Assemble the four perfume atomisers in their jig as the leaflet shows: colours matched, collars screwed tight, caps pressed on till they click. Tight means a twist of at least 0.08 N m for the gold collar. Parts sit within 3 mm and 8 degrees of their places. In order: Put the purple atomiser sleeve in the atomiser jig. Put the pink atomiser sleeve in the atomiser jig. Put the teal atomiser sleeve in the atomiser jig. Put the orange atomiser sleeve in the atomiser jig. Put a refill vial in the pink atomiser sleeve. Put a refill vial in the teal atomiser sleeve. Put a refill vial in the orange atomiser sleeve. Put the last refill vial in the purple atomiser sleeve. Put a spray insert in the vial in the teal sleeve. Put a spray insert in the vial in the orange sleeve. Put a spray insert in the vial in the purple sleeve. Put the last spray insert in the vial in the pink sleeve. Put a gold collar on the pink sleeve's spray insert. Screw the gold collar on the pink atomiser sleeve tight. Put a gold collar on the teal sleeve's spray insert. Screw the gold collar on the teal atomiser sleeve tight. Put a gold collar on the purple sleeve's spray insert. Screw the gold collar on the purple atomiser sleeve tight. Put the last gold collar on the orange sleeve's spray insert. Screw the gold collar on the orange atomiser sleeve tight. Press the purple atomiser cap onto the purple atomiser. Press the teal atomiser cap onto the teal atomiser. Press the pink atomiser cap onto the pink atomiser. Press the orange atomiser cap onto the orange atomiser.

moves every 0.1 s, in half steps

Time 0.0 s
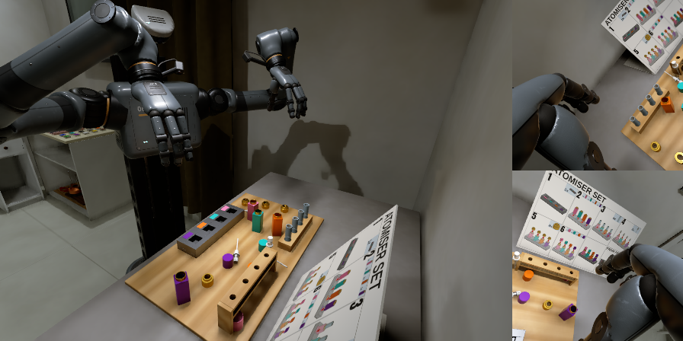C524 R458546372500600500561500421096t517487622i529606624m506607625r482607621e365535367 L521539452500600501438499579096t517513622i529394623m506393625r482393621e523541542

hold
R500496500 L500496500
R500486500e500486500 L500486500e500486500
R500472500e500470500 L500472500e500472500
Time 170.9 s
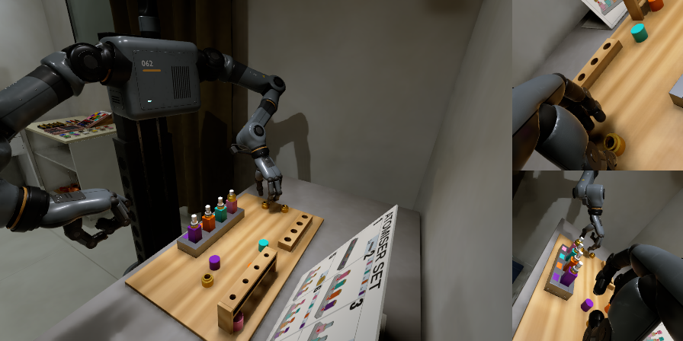C524 R434581347521594525564467570009t518528607i525564609m506544575r487540567e351543379 L512611443499600501437498578037t517480624i526426625m506426625r487459566e519530543

Le477540520
hold
L500500500
hold
hold
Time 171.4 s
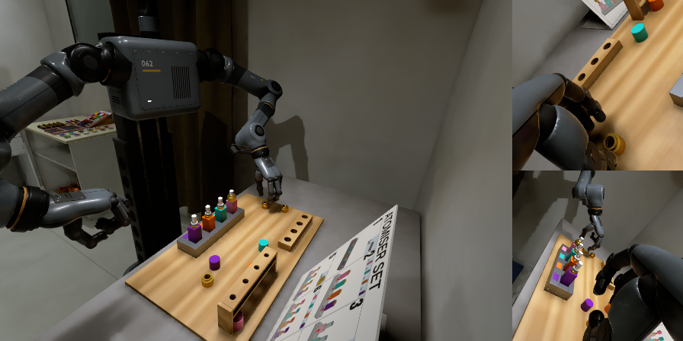C524 R434581347521594525564467570009t518528607i525564609m506544575r487540567e351543379 L512612443499600501437499578037t517480624i526426625m506426625r487459566e516535545

L500516500
L498530501
L498536501
L500534500t500497500i500505500m500503500
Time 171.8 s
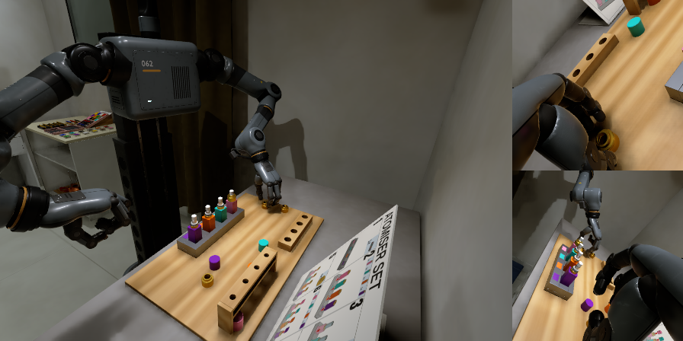C524 R434581347521594525564467570009t518528607i525564609m506544575r487540567e351543379 L511616443499600501437499578037t517480624i526426625m506426625r487459566e515538545

L500520500t500495500i499507500m500505500
Lt500495500i499507500m500505500
Lt500496500i499507499m500505500
Lt500496500i499507499m500505500
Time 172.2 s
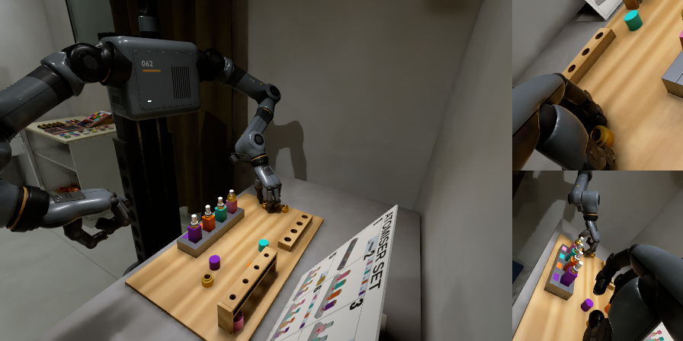C524 R434581347521594525564467570009t518528607i525564609m506544575r487540567e351543379 L511619443499600501437499578025t517475624i525434625m506432625r487459566e514540544

Lt500496500i499506500m500505500
Lt500501500i500501500m500505500
Lm500506500
Lt501492498i500505498m500503498
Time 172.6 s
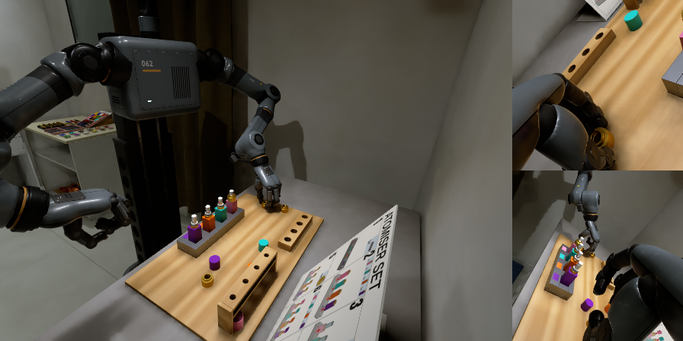C524 R434581347521594525564467570009t518528607i525564609m506544575r487540567e351543379 L511619443499600501437499578023t517476624i525436625m506437625r487459566e514540544

Lt502480495i499510497m500505497r500500498
Lt502479495m500505497r500500497
Lt502480494i499511497m500507497
Lt502479493i499512496m500509496r500500497
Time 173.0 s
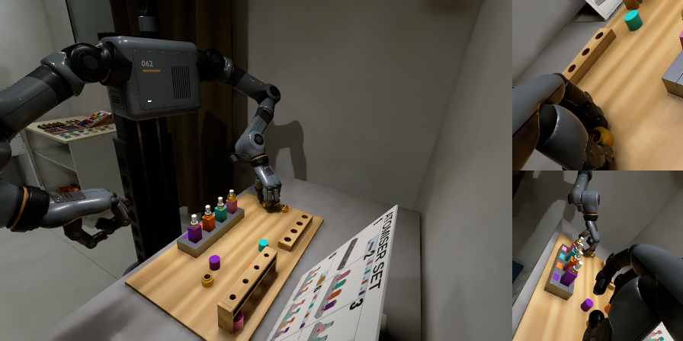C524 R434581347521594525564467570009t518528607i525564609m506544575r487540567e351543379 L511619443499600501437499578019t517473623i525437625m506437624r487459564e514540544

Lr500500497
L500498500i499513496m500510496
L496484497t502479493r500500497
L492466493502498499500t502478493i499513496
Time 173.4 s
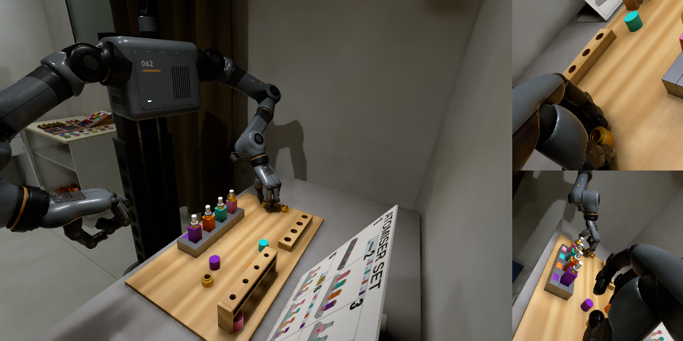C524 R434581347521594525564467570009t518528607i525564609m506544575r487540567e351543379 L511618442499600501437499578019t517472623i525437625m506437624r487459560e515539545

L478448480502492499500t502477493r500499497
L459436463499488498500m500511496
L445428450500484500500t503475492i499514495m500511495r500499498e508520443
L437426443500482500500t504473490i499516494m500513494r500499499e506526424
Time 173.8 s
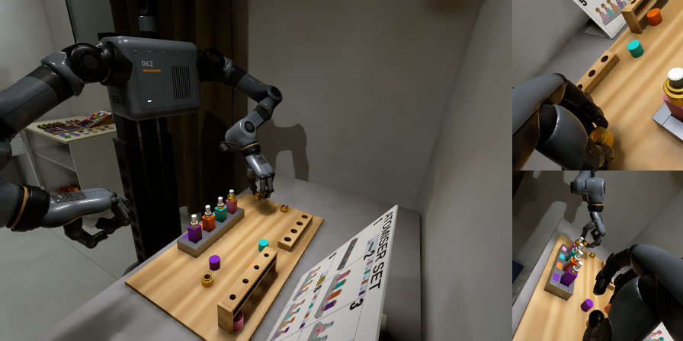C524 R434581347521594525564467570009t518528607i525564609m506544575r487540567e351543379 L503605435500600501431499572018t516472623i525437625m506437625r487458557e516541537

L434428441500480500500t504472490r500499499e500530409
L430432438500480500500e493534395
L429438436501480497500e483534384
L427448437501480497500e472528381
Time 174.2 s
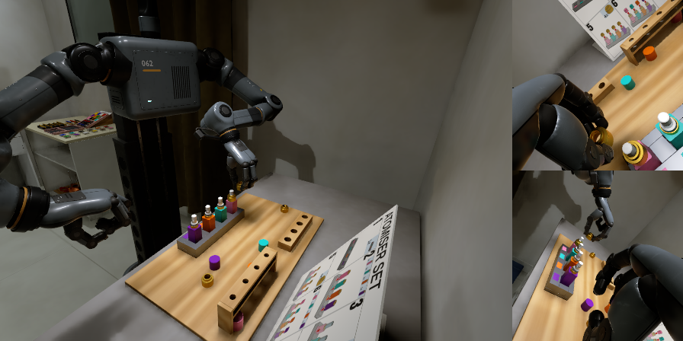C524 R434581347521594525564467570009t518528607i525564609m506544575r487540567e351543379 L489590422500600501420500561018t516472623i525438625m506437624r486457556e514548515

L434466442500482500500e466522396
L445490453500484500500e465518419
L466514471
L483526486500496500500
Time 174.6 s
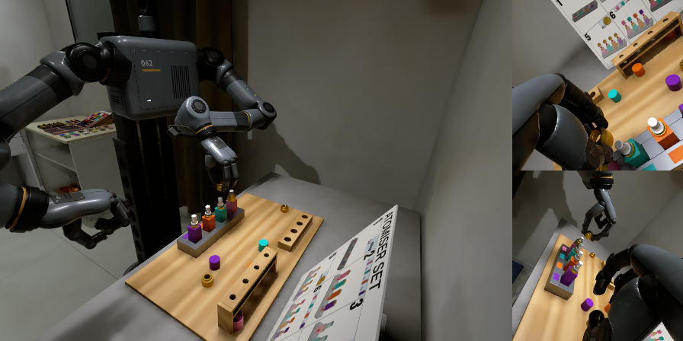C524 R434581347521594525564467570009t518528607i525564609m506544575r487540567e351543379 L477587412501600501414500552018t516472623i525438625m506437624r486457556e507552498

L495522496
hold
hold
hold
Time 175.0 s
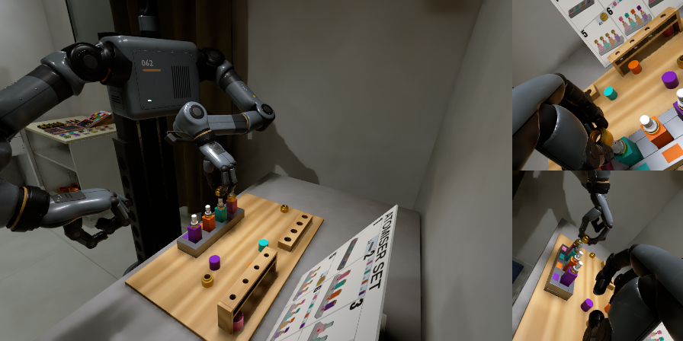C524 R434581347521594525564467570009t518528607i525564609m506544575r487540567e351543379 L476590411501600501414500551018t516472623i525438625m506437624r486457556e506553497

L502514499494500501500
L502528499492498502500
L503534501495498503500
L500534500
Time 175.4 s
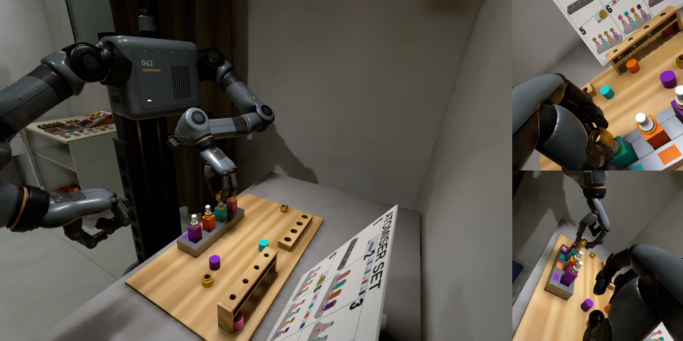C524 R434581347521594525564467570009t518528607i525564609m506544575r487540567e351543379 L476595411499600497413501550018t516472623i525438625m506437624r486457556e505555500

L500522500
hold
hold
hold
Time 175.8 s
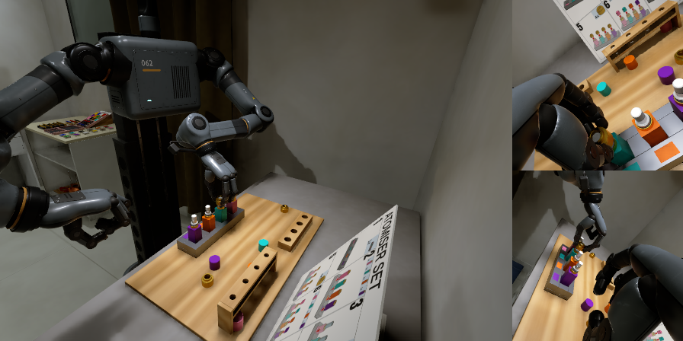C524 R434581347521594525564467570009t518528607i525564609m506544575r487540567e351543379 L476598411499600497413501550018t516472623i525438625m506437624r486457556e505555500

L500514500t504477493i499513496m500510496
L500524500t503480494i499511496m500508497e500502500
L500518500t503483495i499510497m500507497
L500506500499506498500t502485496i499510497m500506498
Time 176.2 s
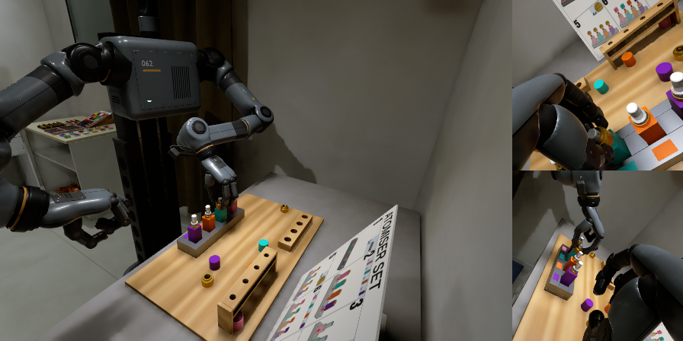C524 R434581347521594525564467570009t518528607i525564609m506544575r487540567e351543379 L476601411499600497414501550019t517473623i525438625m506437624r486457556e505556500

L500504500500544500500t502486496i499509497
L500504500501586502500t501487497m500505498e558444553
L499504503501604502500t501488497i499508497
L499504503500606500500i499508498m500504499e558420548
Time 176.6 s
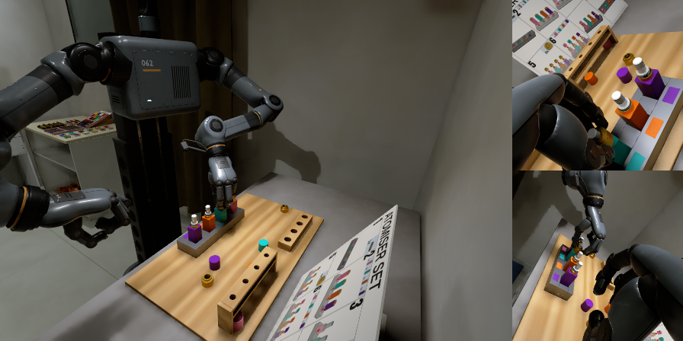C524 R434581347521594525564467570009t518528607i525564609m506544575r487540567e351543379 L476601411497600498459500591019t517473623i525438624m506437624r486457556e515546509

L499504503500608500500t501488497i499507498
L497502504501606502500
L499502503502592504500
L501502502500576504500t501489498
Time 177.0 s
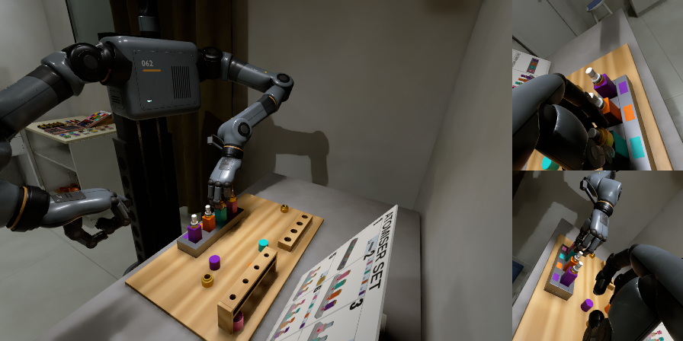C524 R434581347521594525564467570009t518528607i525564609m506544575r487540567e351543379 L475601412496600501530500595019t517473623i525438625m506437624r486457556e524526510

L501502502499568503500
L500502500500560500500
L502502499500552500500m500503499e492426439
L503502501502546499500
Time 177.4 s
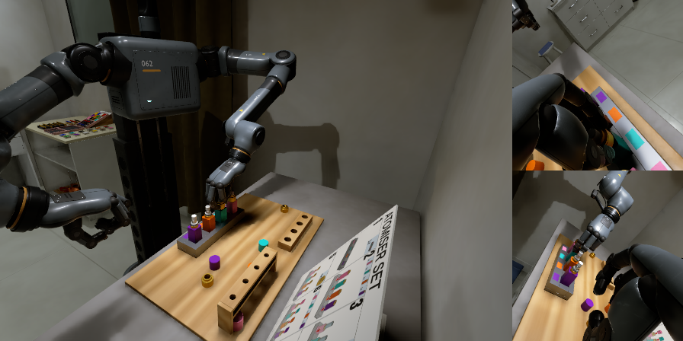C524 R434582347521594525564467570009t518528607i525564609m506544575r487540567e351543379 L476601412496600502567501574020t517474624i525438625m506437624r486457556e525506498

L501502502503546501500
L499502503503556501500
L499502503501578502500
L498502501501596502500e473552446
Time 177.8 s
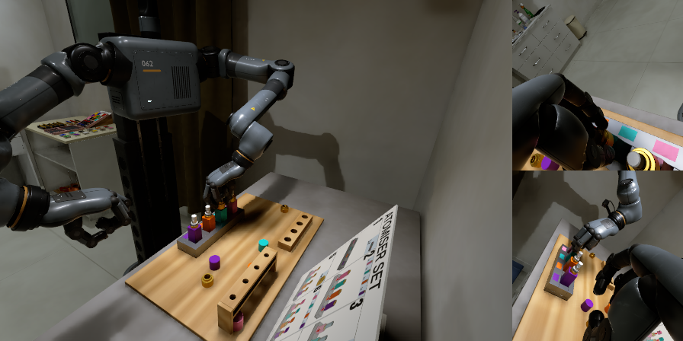C524 R434581347521594525564467570009t518528607i525564609m506544575r487540567e351543379 L476601412497600504595502532020t517473624i525438625m506437624r486457556e523514493

L498502501503604501500
L500502500503608501500e451526418
L501502502503608501500
L501502502502608499500e438506415
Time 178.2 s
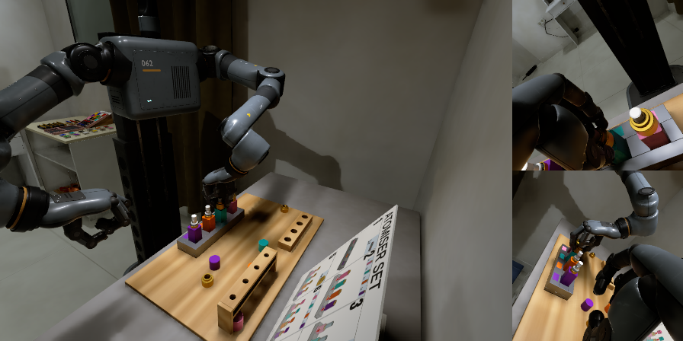C524 R434581347521594525564467570009t518528607i525564609m506544575r487540567e351543379 L476601412499600505589503454020t517474624i525438625m506437624r486457556e513520476

L501502502501606497500
L500502500501608497500
L500502500503608496500e446496447
L500502500504594498500t500493498i500504499m500502499
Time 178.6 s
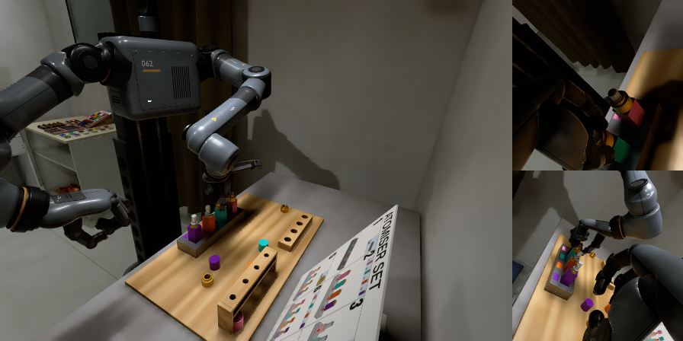C524 R434582347521594525564467570009t518528607i525564609m506544575r487540567e351543379 L477601412502600504538503407020t517474624i525438625m506437624r486457556e501519463

L501500502502554499500t500498500i500501500m500501500
L501500502t500501500i500499500m500499500
Lt500501500i500499500m500498500
Lt500502500i500498500m500498500
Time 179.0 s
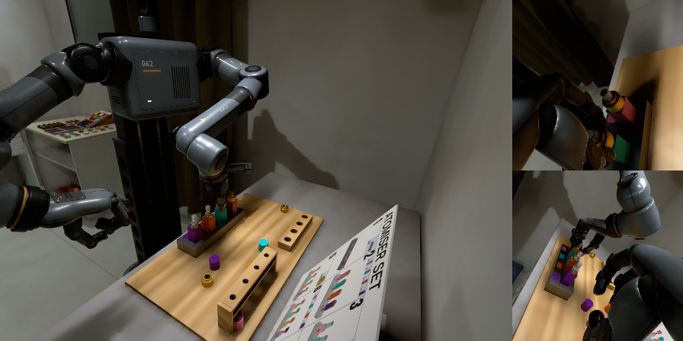C524 R434581347521594525564467570009t518528607i525564609m506544575r487540567e351543379 L477601412503600504515503401023t517476624i525436625m506435624r486457556e499519461

Lt500502500i500497500m500497500
Lt500506500i501492500m500493500r500501502
Lt500504500r500502506
Lt500502500r500502508
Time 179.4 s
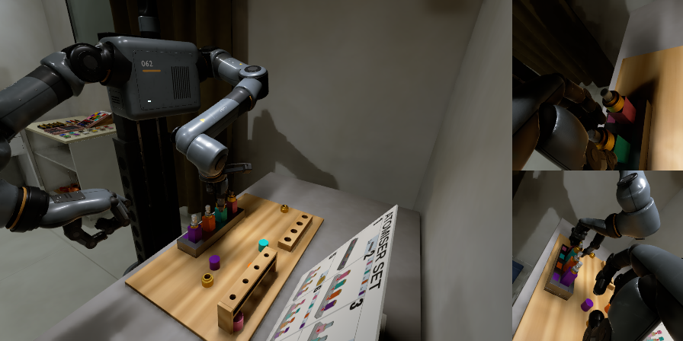C524 R434581347521594525564467570009t518528607i525564609m506544575r487540567e351543379 L477601412503600504515503401035t517480624i526429625m506429625r487459560e498519461

Lt500499500
L500498500498486501500r500500504
L499494498495446503500e525498521
L499490498494408506500r500500502
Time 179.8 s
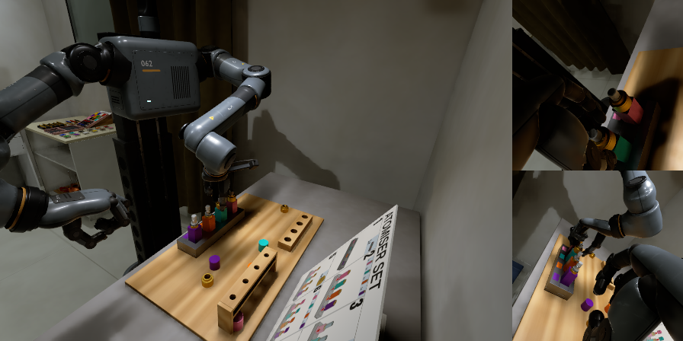C524 R434581347521594525564467570009t518528607i525564609m506544575r487540567e351543379 L477600412502600502541501409035t517479624i526428625m506428625r487459566e501519463

L502490499496394505500e555502554
L501494502498392501500e558498564
L501496502500390500500
L498498501498390501500e558494585
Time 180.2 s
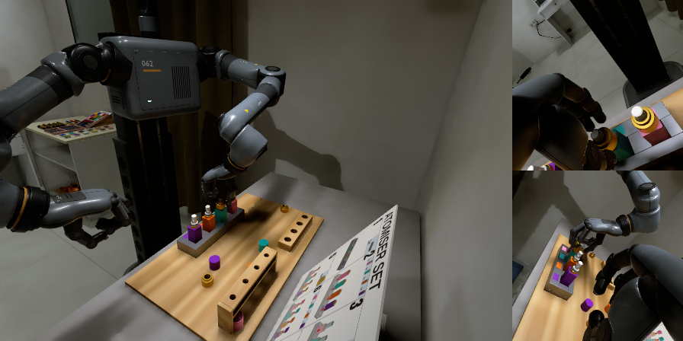C524 R434581347521594525564467570009t518528607i525564609m506544575r487540567e351543379 L477599412501600502595500468035t517479624i526428625m506428625r487460567e513519477

L498500501498390501500e552478583
L501498502498394501500
L501498502498404501500
L498500501498410501500e521440543
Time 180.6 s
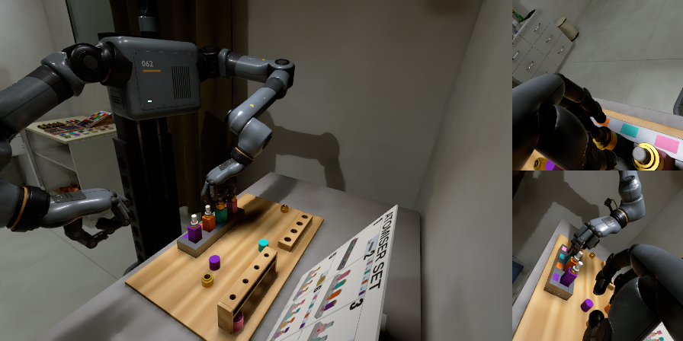C524 R434581347521594525564467570009t518528607i525564609m506544575r487540567e351543379 L477599412501600503590498543035t517479624i526428625m506428625r487460567e523513493

L498500501496424502500
L498498501496442502500
L496500502498452501500e503472510
Re500496500 L496500502498454501500e509522534
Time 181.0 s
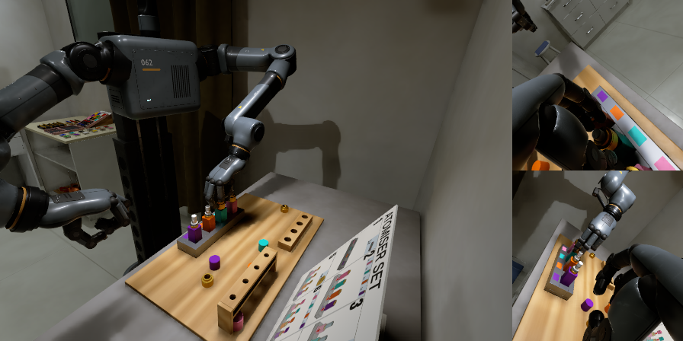C524 R434581347521594525564467570009t518528607i525564609m506544575r487540567e351543379 L477599412500600502566498575035t517479624i526428625m506428625r487460567e524502496

L495500503498452501500
L497502504498436501500
L500500500497420499500
L502500499499408498500e481608536
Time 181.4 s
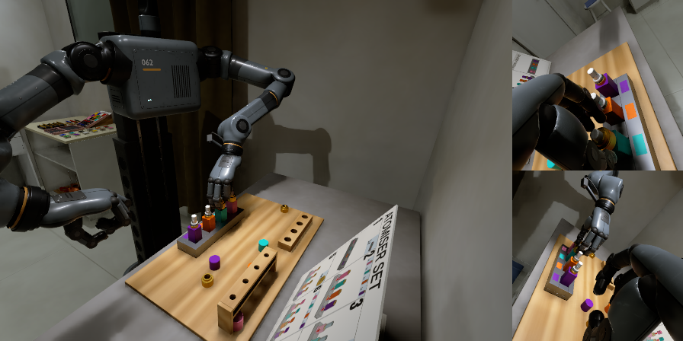C524 R434581347521594525564467570009t518528607i525564609m506544575r487540567e351543379 L476599412500600502515498599035t517479624i526428625m506428625r487460567e525521508

L499500498499398498500
L498502496497392499500e463590479
L499504498497390499500
L499506498499390498500
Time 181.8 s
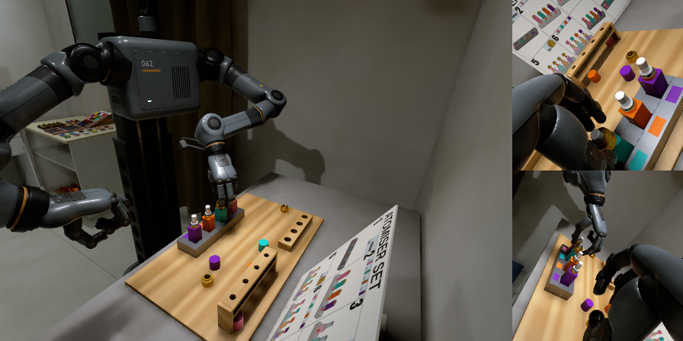C524 R434581347521594525564467570009t518528607i525564609m506544575r487540567e351543379 L476599412499600501439499579035t517479624i526428625m506428625r487460567e517541506

L497510499501390497500e432572430
L496508502501416497500t500494500i499506500m500505500
L498504501502460499500
Lt500494500i499506500m500505500
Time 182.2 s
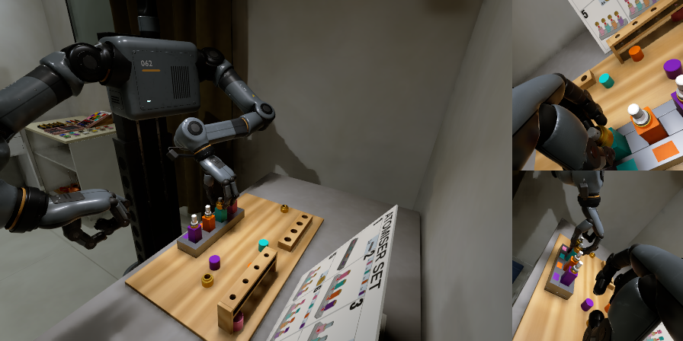C524 R434582347521594525564467570009t518528607i525564609m506544575r487540567e351543379 L476601411499600500409499541027t517475624i525432625m506432625r487460567e506552496

L501500502502500499500t500495500i499506500m500505500
Lt500495500i499506500m500505500
Lt500498499i500502499m500501499
L497502499t500493498i500503499m500501499r500500499
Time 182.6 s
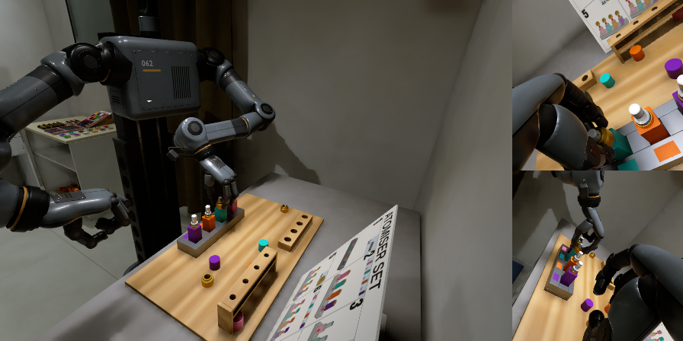C524 R434581347521594525564467570009t518528607i525564609m506544575r487540567e351543379 L476601411500600501409499541022t517473624i525435625m506434625r487460567e506552495

Lt501489497i500504498m500503498r500500497
Lt501488497i500506498
Li499507498m500505498r500500497
Lr500500497
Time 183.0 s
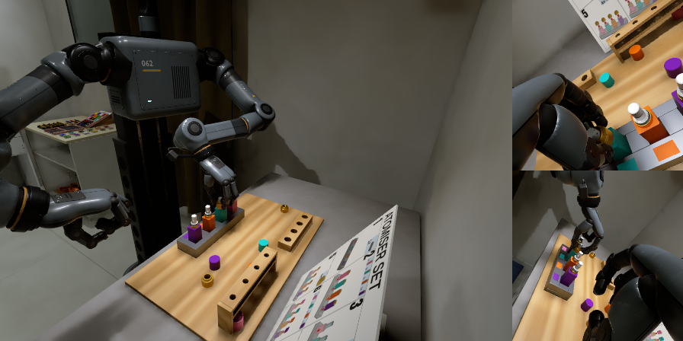C524 R434581347521594525564467570009t518528607i525564609m506544575r487540567e351543379 L476601411500600501409499541020t517472623i525435625m506434624r487460563e506552495

Lr500500497
Lr500500497
L500500500500524500500
L501500502500568500500m500505499r500499497
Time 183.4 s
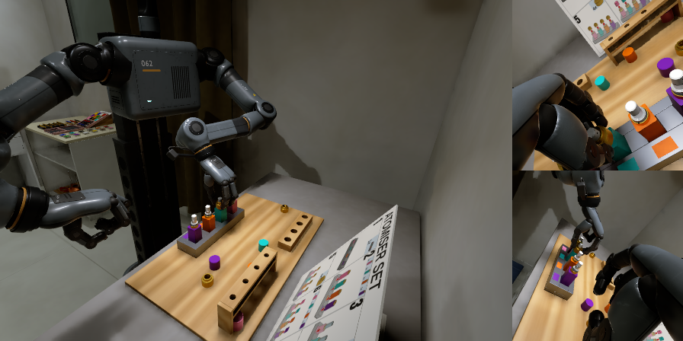C524 R434582347521594525564467570009t518528607i525564609m506544575r487540567e351543379 L476601411500600501416499554020t517472624i525436625m506434624r487459560e507551496

L502500504500598500500e564434559
L502500504500608500500
L501500502501610502500r500499498e553420551
L500502500501610502500
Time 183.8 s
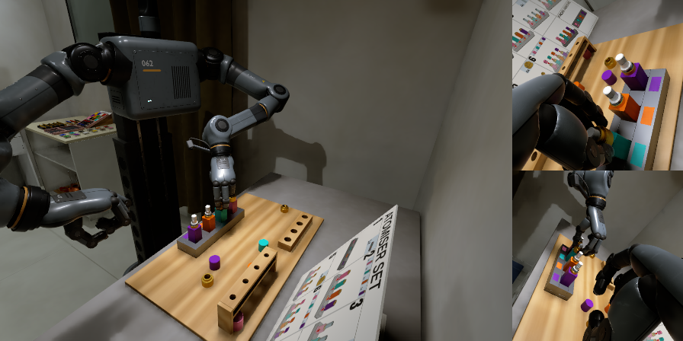C524 R434581347521594525564467570009t518528607i525564609m506544575r487540567e351543379 L476601412501600502481498598020t517472624i525436625m506435624r487458557e520536508

L501502502501604502500e533408507
L501502502499598503500
L500500500500590504500
L500500500501566502500
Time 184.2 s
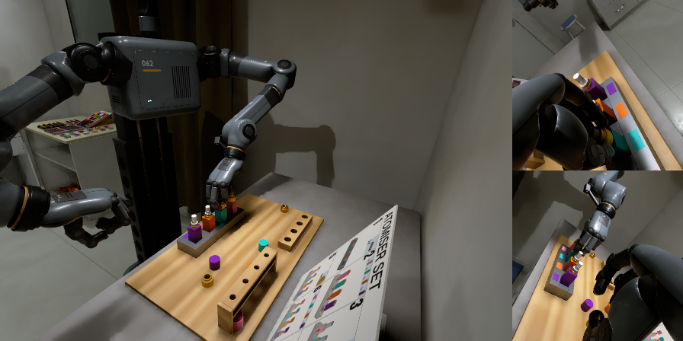C524 R434581347521594525564467570009t518528607i525564609m506544575r487540567e351543379 L476601412500600501549499587020t517472624i525436625m506435625r486458556e525514503

L502500499501546502500
L504500500501538502500e482420442
L504500500500536500500e486470462
L500500500502538499500
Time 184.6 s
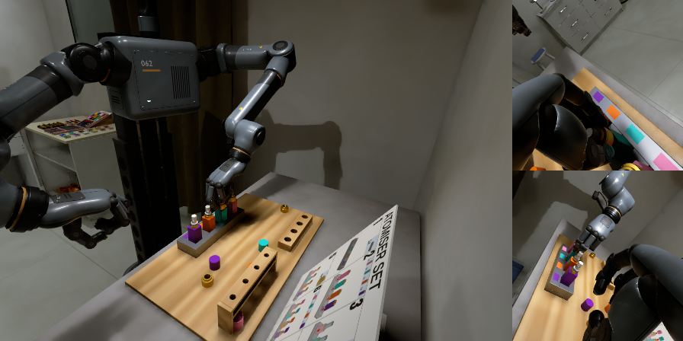C524 R434581347521594525564467570009t518528607i525564609m506544575r487540567e351543379 L476601412500600501572499569020t517472624i525436625m506435625r486458556e523499492

L498502501502548499500e506572515
L501502502502570499500
L503502501503586501500
L499500498503600501500
